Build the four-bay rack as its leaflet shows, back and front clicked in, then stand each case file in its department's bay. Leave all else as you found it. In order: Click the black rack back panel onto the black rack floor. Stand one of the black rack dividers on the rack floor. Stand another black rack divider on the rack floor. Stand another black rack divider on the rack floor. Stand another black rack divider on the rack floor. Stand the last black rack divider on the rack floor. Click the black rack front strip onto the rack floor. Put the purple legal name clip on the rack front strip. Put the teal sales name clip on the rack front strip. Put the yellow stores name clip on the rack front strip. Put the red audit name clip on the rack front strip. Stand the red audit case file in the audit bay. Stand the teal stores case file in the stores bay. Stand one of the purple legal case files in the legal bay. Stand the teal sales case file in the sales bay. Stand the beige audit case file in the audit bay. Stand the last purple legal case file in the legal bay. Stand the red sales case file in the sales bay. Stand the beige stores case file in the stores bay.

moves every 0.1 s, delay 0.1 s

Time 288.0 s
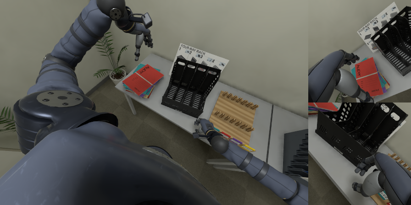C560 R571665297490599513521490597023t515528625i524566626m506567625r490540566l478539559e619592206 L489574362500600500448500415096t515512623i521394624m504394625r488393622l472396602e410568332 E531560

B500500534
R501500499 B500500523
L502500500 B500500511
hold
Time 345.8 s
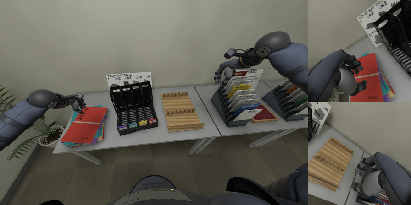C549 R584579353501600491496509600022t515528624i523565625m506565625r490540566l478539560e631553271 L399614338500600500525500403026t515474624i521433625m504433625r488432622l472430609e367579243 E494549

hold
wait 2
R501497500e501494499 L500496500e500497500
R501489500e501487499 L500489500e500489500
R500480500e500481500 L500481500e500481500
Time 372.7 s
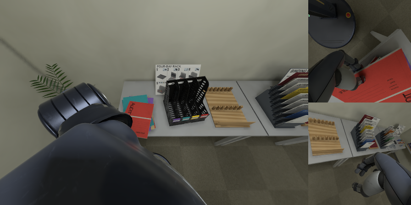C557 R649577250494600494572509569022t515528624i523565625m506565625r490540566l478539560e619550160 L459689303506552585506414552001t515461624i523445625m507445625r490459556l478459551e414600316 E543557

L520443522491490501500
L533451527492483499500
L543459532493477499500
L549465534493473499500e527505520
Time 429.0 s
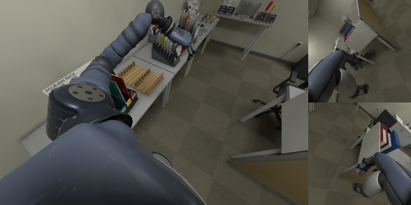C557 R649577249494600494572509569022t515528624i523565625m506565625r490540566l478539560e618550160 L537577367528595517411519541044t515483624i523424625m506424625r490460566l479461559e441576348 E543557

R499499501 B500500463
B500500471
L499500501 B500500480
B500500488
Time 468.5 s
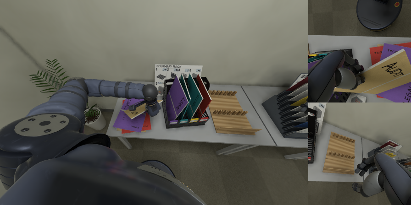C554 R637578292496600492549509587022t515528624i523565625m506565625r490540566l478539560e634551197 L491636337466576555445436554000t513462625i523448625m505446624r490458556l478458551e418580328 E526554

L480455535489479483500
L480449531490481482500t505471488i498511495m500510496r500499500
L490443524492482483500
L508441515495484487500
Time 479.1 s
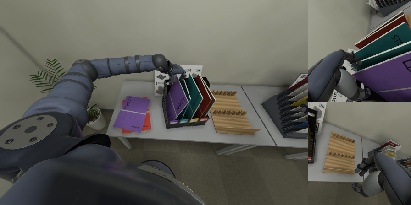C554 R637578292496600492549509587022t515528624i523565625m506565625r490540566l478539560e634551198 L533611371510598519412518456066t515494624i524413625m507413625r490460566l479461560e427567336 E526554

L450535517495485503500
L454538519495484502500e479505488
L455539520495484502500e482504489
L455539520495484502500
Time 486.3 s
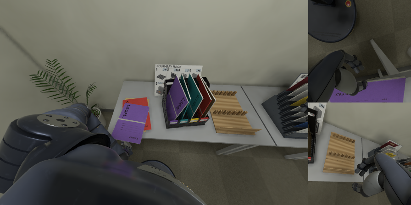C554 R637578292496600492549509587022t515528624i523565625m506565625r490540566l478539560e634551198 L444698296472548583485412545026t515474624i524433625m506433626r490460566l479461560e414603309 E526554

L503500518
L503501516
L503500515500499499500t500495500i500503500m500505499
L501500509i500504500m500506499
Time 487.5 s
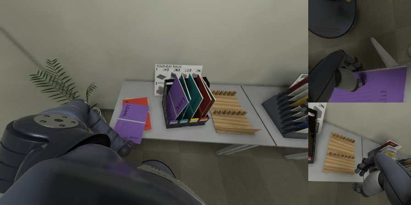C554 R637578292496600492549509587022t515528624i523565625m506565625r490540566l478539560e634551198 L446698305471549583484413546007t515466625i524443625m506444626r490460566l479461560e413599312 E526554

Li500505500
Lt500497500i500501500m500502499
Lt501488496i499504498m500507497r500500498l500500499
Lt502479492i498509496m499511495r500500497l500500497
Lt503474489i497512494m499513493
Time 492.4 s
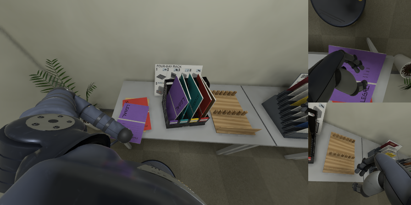C554 R637577292496600492549509587022t515528624i523565625m506565625r490540566l478539560e634551198 L443667312442548566468413537026t515474624i524432625m507433625r490460566l479461559e403584316 E526554

L500470543501471498500
L501477543501471497500
L503484541502472495500
L504491540502473494500
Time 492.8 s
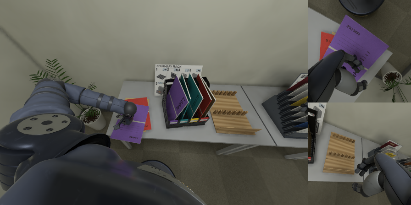C554 R637577292496600492549509587022t515528624i523565625m506565625r490540566l478539560e634551198 L443655330422551536452414518026t515474624i524432625m507433625r490460566l479461559e400574319 E526554

L504500537503473493500
L505506535504473491500e505497505
L505510534504474490500
L505512534504474490500
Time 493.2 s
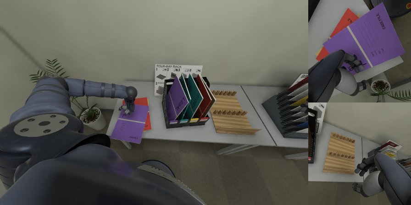C554 R637578292496600492549509587022t515528624i523565625m506565625r490540566l478539560e634551198 L445656345420560505440421492026t515474624i524432625m507433625r490460566l479461559e402572321 E526554

L505513533504474490500
L505512533505475490500
L504512532505475490500
L504513532504474490500
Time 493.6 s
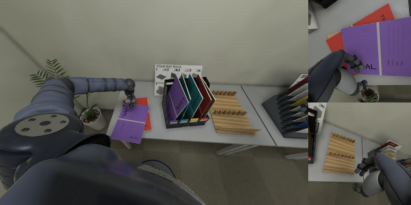C554 R637578292496600492549509587022t515528624i523565625m506565625r490540566l478539560e634551197 L448662359433572479438431463026t515474624i524432625m507433625r490460566l479461559e405574322 E526554

L503513532504474490500
L503513532505474490500
L503513531505474490500
L504513531505474490500
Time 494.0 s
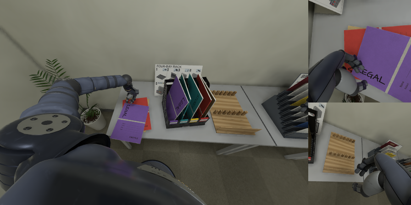C554 R637578292496600492549509587022t515528624i523565625m506565625r490540566l478539560e634551197 L451668372458582461449443436026t515474624i524432625m507433625r490460566l479461559e409578324 E526554

L503514529505475490500
L502516527505477491500
L502522521503483494500e518512502
L502527513502489496500e520514503
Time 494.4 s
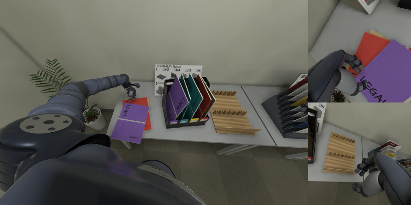C554 R637578292496600492549509587022t515528624i523565625m506565625r490540566l478539560e634551198 L453675384485588456469453417026t515474624i524432625m507433625r490460566l479461559e415584325 E526554

L501528507502494498500e519515501
L500525502501497499500
L500514501
hold
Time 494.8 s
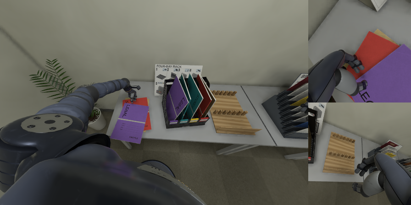C554 R637577292496600492549509587022t515528624i523565625m506565625r490540566l478539560e634551197 L454686387492589455475455414026t515474624i524432625m507433625r490460566l479461559e424590325 E526554

L500500500
hold
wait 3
L501500500
hold
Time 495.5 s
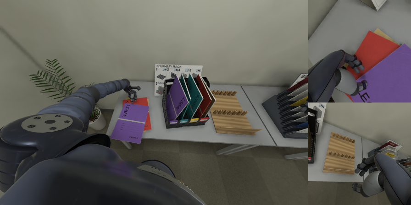C554 R637578292496600492549509587022t515528624i523565625m506565625r490540566l478539560e634551198 L454687387492589456475455414026t515474624i524432625m507433625r490460566l479461559e425591325 E526554

hold
hold
L500508500
L499515500
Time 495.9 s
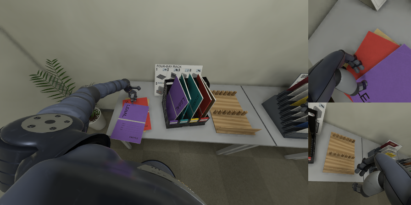C554 R637577292496600492549509587022t515528624i523565625m506565625r490540566l478539560e634551198 L454687387492589456474455414026t515474624i524432625m507433625r490460566l479461559e425591325 E526554

L499514497
L500509494
L499504490
L499501485
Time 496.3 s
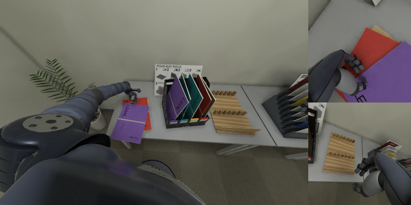C554 R637578292496600492549509587022t515528624i523565625m506565625r490540566l478539560e634551197 L454692385492589456474455414026t515474624i524432625m507433625r490460566l479461559e428594324 E526554

L499500478
L499500472
L499496475i499501500
L499490481500500500500
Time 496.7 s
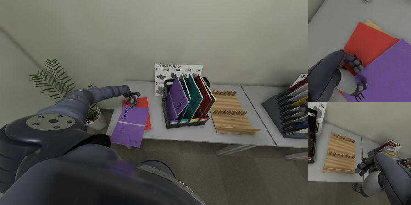C554 R637577292496600492549509587022t515528624i523565625m506565625r490540566l478539560e634551198 L453692376491590456475456414027t515474624i524432625m507432625r490460566l479461559e418592321 E526554

L500483486500504501500
L500480486500509503500
L500486478500516505500e486485499
L500494466499523507500
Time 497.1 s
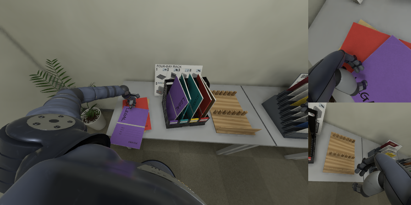C554 R637578292496600492549509587022t515528624i523565625m506565625r490540566l478539560e634551198 L453685369484590458468455416026t515474624i523433625m507432625r490460566l479461559e409587319 E526554

L500498459499527509500
L499498456500528510500
L499498456500528509500
L499499455500528509500
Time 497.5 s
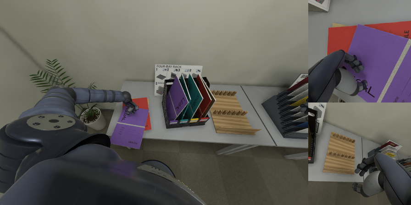C554 R637578292496600492549509587022t515528624i523565625m506565625r490540566l478539560e634551198 L451684351457585471444449435026t515474624i523433625m507432625r490460566l479461559e403583317 E526554

L499499455500528510500
L499499455499528510500
L498498455499528510500
L498498455500529509500e501503499
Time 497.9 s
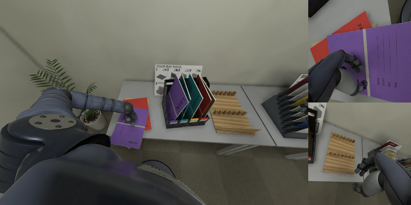C554 R637578292496600492549509587022t515528624i523565625m506565625r490540566l478539560e634551198 L450683332437578494429440463026t515474624i523433625m507432625r490460566l479461559e401582315 E526554

L498499455500529509500
L497499455500528510500
L496499454500528510500
L496499454500528509500
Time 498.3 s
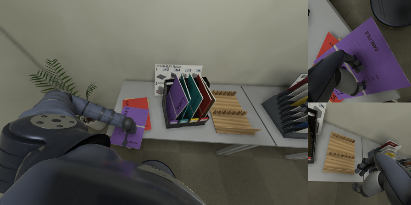C554 R637578292496600492549509587022t515528624i523565625m506565625r490540566l478539560e634551198 L448682314431568524429430494026t515474624i523433625m507432625r490460566l479461559e401585314 E526554

L496499454500528510500
L496499455500528510500
L496500456500528510500e514521495
L495501460500527509500e515521494
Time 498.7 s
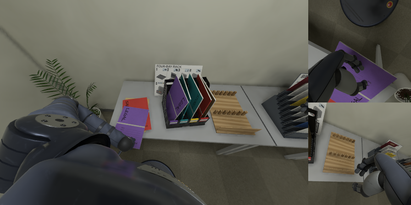C554 R637578292496600492549509587022t515528624i523565625m506565625r490540566l478539560e634551198 L447681295438558553444420522026t515474624i523433625m507432625r490460566l479461559e404592311 E526554

L495505470500523508500
L496511481500518507500
L497517491500516506500
L497520497499515505500
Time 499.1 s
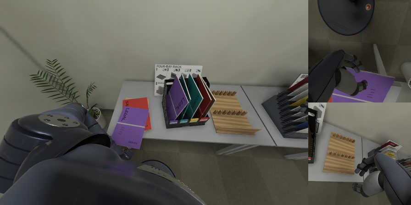C554 R637578292496600492549509587022t515528624i523565625m506565625r490540566l478539560e634551198 L445684284453551572463415537026t515474624i523433625m507432625r490460566l479461559e410601308 E526554

L496522500499514505500
L496523502500514504500
L497522502500513504500
L497519501500512504500
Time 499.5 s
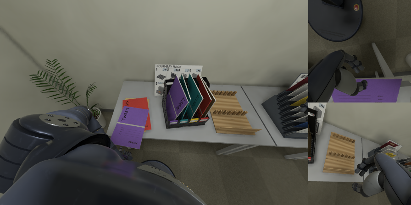C554 R637578292496600492549509587022t515528624i523565625m506565625r490540566l478539560e634551198 L444694285466548581478412543026t515474624i523433625m507432625r490460566l479461559e414605307 E526554

L498511501500507502500
hold
L500500500
hold
L500500501
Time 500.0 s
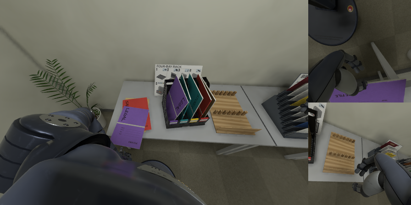C554 R637578292496600492549509587022t515528624i523565625m506565625r490540566l478539560e634551198 L444698285472547583485412545026t515474624i523433625m507432625r490460566l479461559e417607306 E526554

L501500507e502496506
L502500514499500500500
L503500517
L503500518
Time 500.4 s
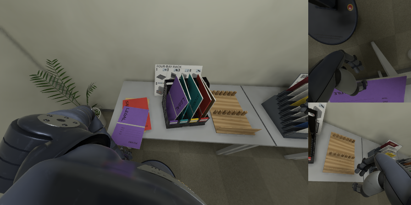C554 R637578292496600492549509587022t515528624i523565625m506565625r490540566l478539560e634551198 L445698289472548583485412545026t515474624i523433625m507432625r490460566l479461559e417606308 E526554

L502500517
L502499515t500497500i500504500m500504500
L501499508
L501500503i500505500m500504500
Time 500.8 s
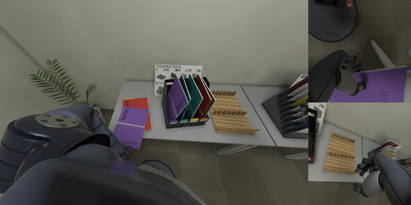C554 R637578292496600492549509587022t515528624i523565625m506565625r490540566l478539560e634551198 L446698296472548583485412546023t516472624i523435625m507434625r490460566l479461559e416603311 E526554

Lt499497500i500505500m500504500
Li500505500m500504500
Lt500497500i500505500m500504500
Lt500497500i500505500m500505500
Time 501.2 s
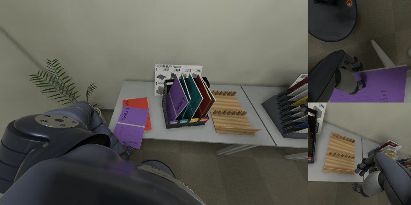C554 R637578292496600492549509587022t515528624i523565625m506565625r490540566l478539560e634551198 L446698296472548583485412546014t515469624i523441625m507439625r490460566l479461559e416603311 E526554

Lt500497500i500505500m500505500
Lt500497500i500505500m500505500
Lt500497501i500506500m500505500
Lt500497500i500500499m500505500
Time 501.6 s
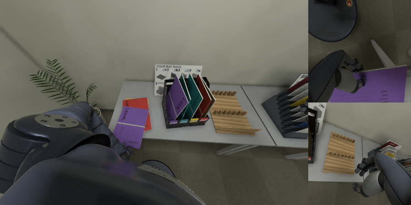C554 R637578292496600492549509587022t515528624i523565625m506565625r490540566l478539560e634551198 L446698296472548583485412546006t515466624i524445626m507444625r490460566l479461559e416603311 E526554

Lt500496499i499504498m499502499
Lt502486495i498508496m499505497r500500498l500500498
Lt503478491i497513495m499509494r500500497
Lt503476490i497514495m499511494l501500497
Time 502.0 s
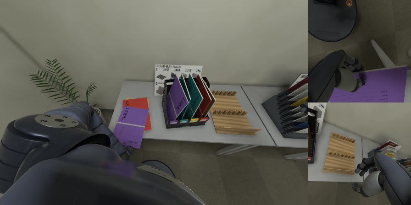C554 R637578292496600492549509587022t515528624i523565625m506565625r490540566l478539560e634551197 L446698296472548583485412545003t515465624i524446625m506446625r490460565l479461558e416603311 E526554

Li497514494m499512493r500500497
Lm499512494r500500497l501499498
Li496514494l500500498
Lr500500497l500500498
hold
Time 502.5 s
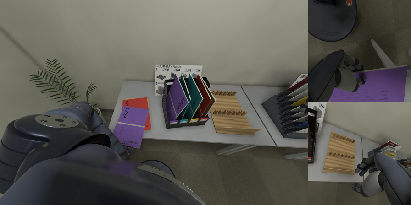C554 R637578292496600492549509587022t515528624i523565625m506565625r490540566l478539560e634551197 L446698296472548583485412545002t515464624i524447625m507447625r490460561l479460555e416603311 E526554

Lr500499497l500499498
L500497500499500500500
L500485501498500502500
L500471503496501504500r500499498l500499498
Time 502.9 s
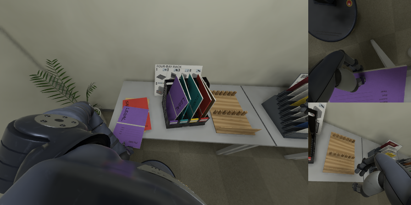C554 R637578292496600492549509587022t515528624i523565625m506565625r490540566l478539560e634551197 L446697296471548583485412546002t515463624i522447626m507447625r490459558l479459553e416602311 E526554

L501456505494501506500e490476516
L503445508493501508500e490471519
L509440511492498508500r499499499e494471518
L517441515491493507500e500473518
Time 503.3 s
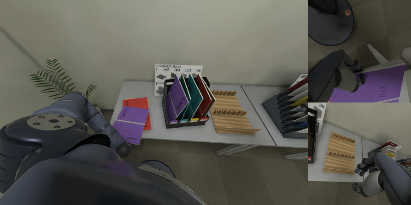C554 R637578292496600492549509587022t515528624i523565625m506565625r490540566l478539560e634551197 L447676299468553578494416554001t515463624i522448625m507447625r490458556l478459551e412593317 E526554

L530448521491486505500e512479520
L542457526491480504500
L550463529491475502500
L553467531491472501500t503477490i499512495r500499500
